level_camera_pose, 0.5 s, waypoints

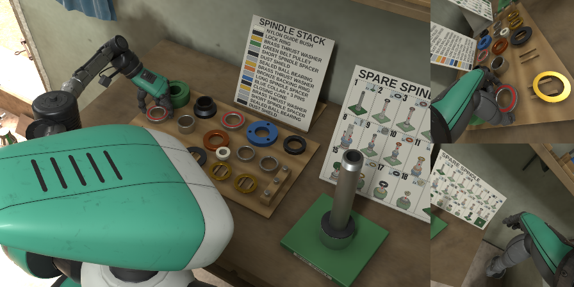R 430 645 445, 1 100 2, 59 -2 81, 96, tips 15 -12 123, 21 106 124, 4 106 125, -13 107 122, -28 104 102. L -216 1026 1053, 1 100 -1, -95 1 32, 45, tips 15 -5 125, 15 -87 126, 6 -43 74, -10 -40 66, -21 -39 60. Base. Camera 1050, -4 74 67, 100 5 0
R607661361501600502559498581096t500500500i500500500m500500500r500500500l500500500 L446757513501600499405501532045t500500500i500500500m500500500r500500500l500500500 B500500500

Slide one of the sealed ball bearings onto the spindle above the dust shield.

L446757513501600499405501532025t501475497i502523497m500500495r500500495l501499496
